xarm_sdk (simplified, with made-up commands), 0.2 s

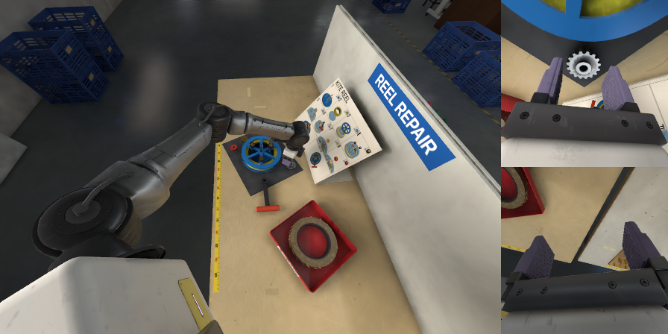R 400 -340 361, 0 0 -100, 0 -100 0, 94. L 609 282 68, -1 0 -100, 92 38 -1, 54. Head 52 60. Camera 200 52 740, 30 39 -87, 79 -61 0
right.set_servo_cartesian([400.3, -340.5, 361.3, 179.9, 0.0, 0.0])
right.set_gripper_position(850)
left.set_servo_cartesian([609.4, 281.8, 68.2, -179.6, -0.3, 112.5])
left.set_gripper_position(488)
head.move(52.5, 60.4)

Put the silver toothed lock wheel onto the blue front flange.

right.set_servo_cartesian([400.2, -340.1, 361.0, 180.0, 0.0, 0.1])
left.set_servo_cartesian([613.0, 275.2, 53.2, -179.8, 0.1, 117.0])
head.move(52.3, 60.4)
